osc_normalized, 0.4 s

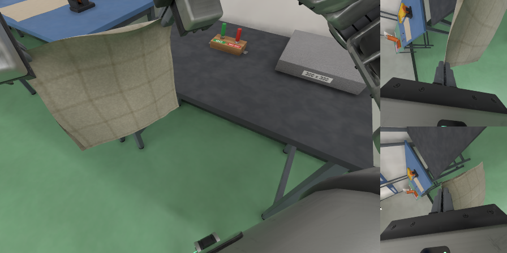R 443 -135 322, 74 9 -67, -67 -8 -74, 2. L 416 91 321, 73 10 -67, -67 -8 -74, 2. Base. Head -24 52. Camera 108 -30 455, 56 -25 -79, -41 -91 0

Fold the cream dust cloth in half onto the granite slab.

[0.000, -0.003, 0.001, 0.000, 0.000, 0.000, 1.00, 0.003, -0.007, 0.002, 0.000, 0.000, 0.000, 1.00, 0.365, -0.031, -0.255, 0.000, 0.000]
